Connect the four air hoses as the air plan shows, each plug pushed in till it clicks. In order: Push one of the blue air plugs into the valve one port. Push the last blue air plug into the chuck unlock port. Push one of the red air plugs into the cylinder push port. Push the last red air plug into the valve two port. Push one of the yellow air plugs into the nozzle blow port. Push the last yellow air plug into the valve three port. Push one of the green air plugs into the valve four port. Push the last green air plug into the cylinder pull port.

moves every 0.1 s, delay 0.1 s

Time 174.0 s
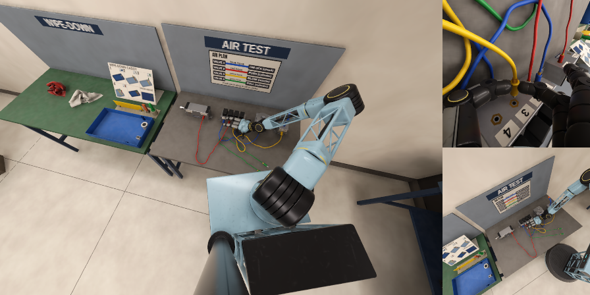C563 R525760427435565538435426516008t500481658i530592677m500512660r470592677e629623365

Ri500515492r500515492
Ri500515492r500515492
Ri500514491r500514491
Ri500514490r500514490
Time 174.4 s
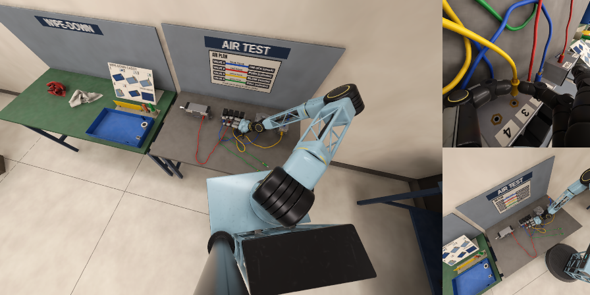C563 R525760427435565538435426516008t500481658i530605670m500512660r470605671e629623365

Ri500513490r500514490
Rr500510492
Ri500506496r500508494
hold
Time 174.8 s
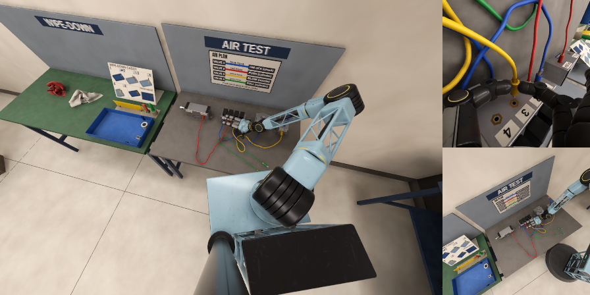C563 R525760427435565538435426516008t500481658i530620660m500512660r470622659e629623365

hold
hold
R500500502501499500500
R501500505
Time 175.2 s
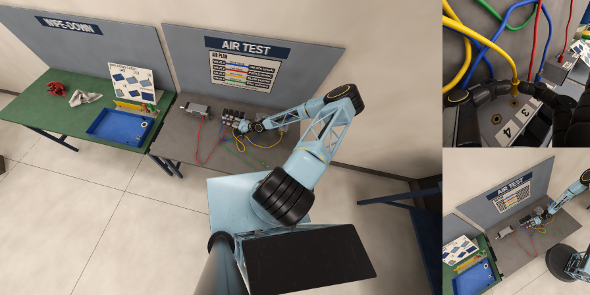C563 R525760427435565538435426516007t500481658i530624658m500512660r470626656e630623365

R501500506501499500500e501504499
R501500506501499500500
R500501505501498500500e493495507
R501501505e491494509
